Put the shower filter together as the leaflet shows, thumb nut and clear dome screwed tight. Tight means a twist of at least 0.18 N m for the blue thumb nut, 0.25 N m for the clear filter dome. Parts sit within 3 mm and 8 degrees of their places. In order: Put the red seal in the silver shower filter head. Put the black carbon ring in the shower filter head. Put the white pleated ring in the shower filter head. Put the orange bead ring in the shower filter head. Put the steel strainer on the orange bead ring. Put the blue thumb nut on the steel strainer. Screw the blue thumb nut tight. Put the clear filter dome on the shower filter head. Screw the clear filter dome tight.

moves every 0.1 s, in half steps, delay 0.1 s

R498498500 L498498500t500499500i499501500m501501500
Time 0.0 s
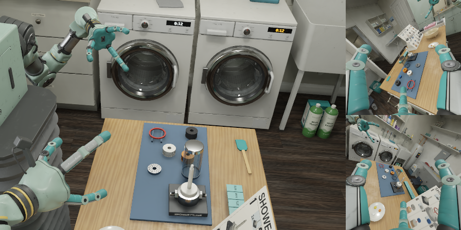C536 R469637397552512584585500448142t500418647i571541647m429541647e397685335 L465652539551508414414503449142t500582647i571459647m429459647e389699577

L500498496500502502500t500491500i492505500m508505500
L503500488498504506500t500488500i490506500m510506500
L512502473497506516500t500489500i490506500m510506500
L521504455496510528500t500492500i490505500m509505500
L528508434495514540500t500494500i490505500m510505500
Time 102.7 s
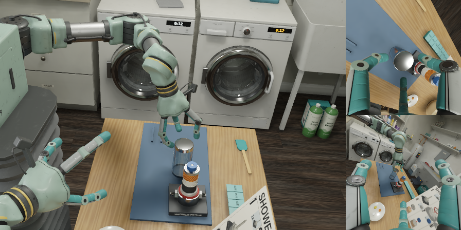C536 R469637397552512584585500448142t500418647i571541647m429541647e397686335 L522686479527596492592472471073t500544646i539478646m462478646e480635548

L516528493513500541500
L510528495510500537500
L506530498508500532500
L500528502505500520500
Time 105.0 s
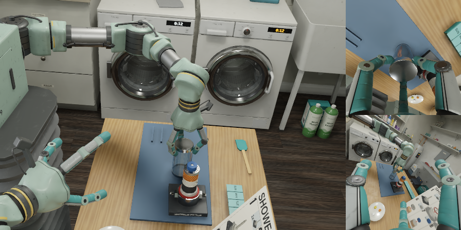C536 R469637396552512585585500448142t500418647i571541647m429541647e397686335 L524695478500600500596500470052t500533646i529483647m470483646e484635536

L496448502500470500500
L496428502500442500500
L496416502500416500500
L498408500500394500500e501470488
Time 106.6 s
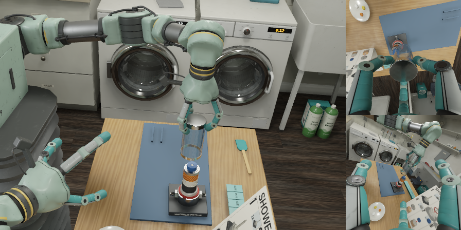C536 R469637396552512584585500448142t500418647i571541647m429541647e397685335 L528655452500600500453500588051t500533646i528483646m469483646e484614505

L500502470498448500500
L499502486498472500500
L498500496498486500500
L498498498500494498500i476515488
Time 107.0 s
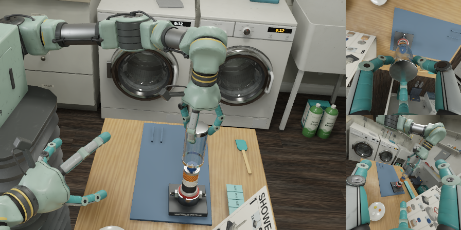C536 R469637396552512584585500448142t500418647i571541647m429541647e397685335 L528655448500600500434500575051t500533646i528483646m469483646e483614499

hold
hold
hold
hold
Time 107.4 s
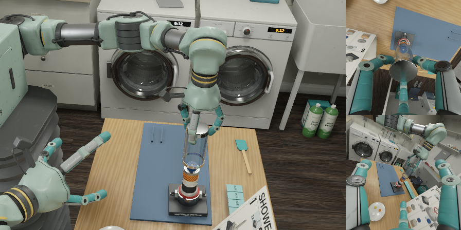C536 R469637396552512585585500448142t500418647i571541647m429541647e397685335 L528655447500600500433500574051t500533646i528483646m469483646e483614499

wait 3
L494498504
L494498504500498500500
hold
hold
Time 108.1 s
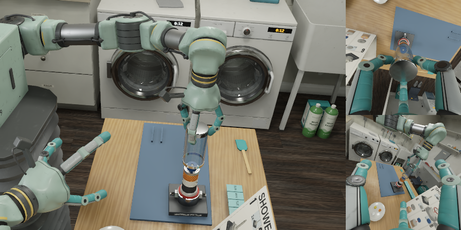C536 R469637396552512585585500448142t500418647i571541647m429541647e397685335 L528656447500600500433500574051t500533646i528483646m469483646e483614499

L496496504
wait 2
L496502502
L496510502
L496528502
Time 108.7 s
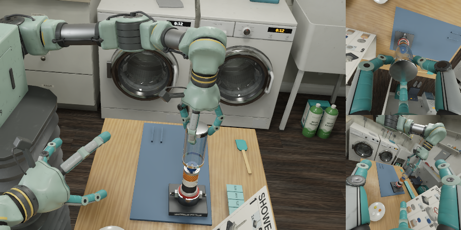C536 R469637396552512585585500448142t500418647i571541647m429541647e397685335 L528656447500600500432500574051t500533646i528483646m469483646e483615499

L496546502
L498568502
L498582502
L498588504
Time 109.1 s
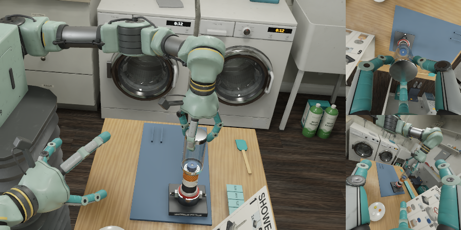C536 R469637396552512584585500448142t500418647i571541647m429541647e397685335 L528664447500600500432500574051t500533646i529483646m469483646e485622501

L496582504
L496562504
L496542502
L496520502
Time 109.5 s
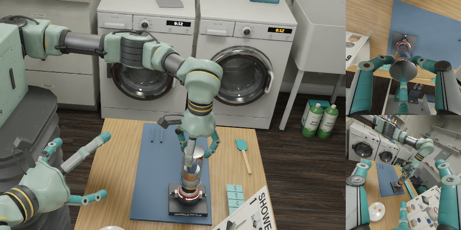C536 R469637396552512584585500448142t500418647i571541647m429541647e397685335 L528677447500600500432500574051t500533646i529483646m469483646e485630503

hold
hold
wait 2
L498500502
L498504502500500502500
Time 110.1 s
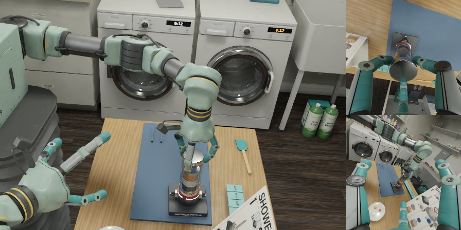C536 R469637396552512584585500448142t500418647i571541647m429541647e397685335 L528679447500600500432500574051t500533646i529483646m469483646e485631503

L498510502
L496512502
L496512502
L496510504
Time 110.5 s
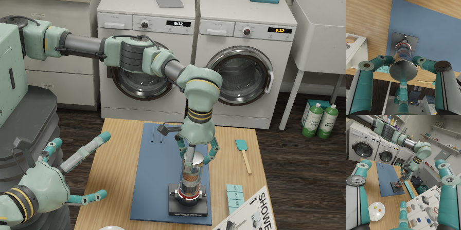C536 R469637396552512585585500448142t500418647i571541647m429541647e397685335 L528682447499600500432499574051t500533646i529483646m469483646e485633502

L498504504
hold
hold
hold
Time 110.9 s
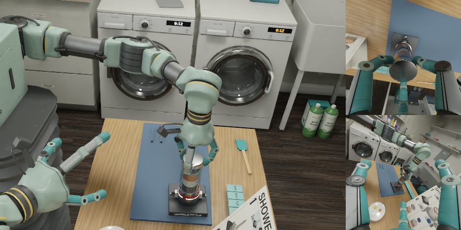C536 R468637396552512585585500448142t500418647i571541647m429541647e397685335 L528682447500600500432500574051t500533646i529483646m470483646e485633502

L498502504498544500500
L498502504498586500500
L498502504498622500500
L498504504500632500500
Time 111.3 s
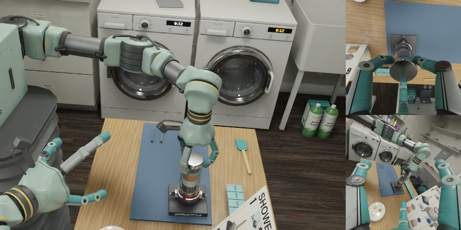C536 R469637397552512585585500448142t500418647i571541647m429541647e397685335 L528682447500600500463500593051t500533646i529483646m470483646e485631503

L498502504500636500500
L498502504498636500500t499479492i476516488m528516487e500492496
L500502504498636500500
L500502504498636500500
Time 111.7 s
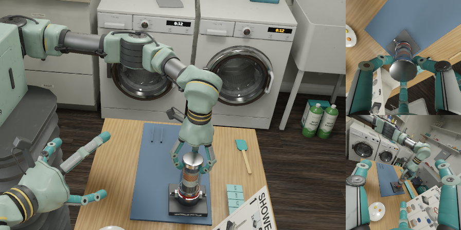C536 R469637396552512585585500448142t500418647i571541647m429541647e397685335 L528682447499600500538501593051t500533646i529484646m470483646e485629503

L498502504500636498500
L498502502500636500500
L498502502500638500500
L498502502498638500500
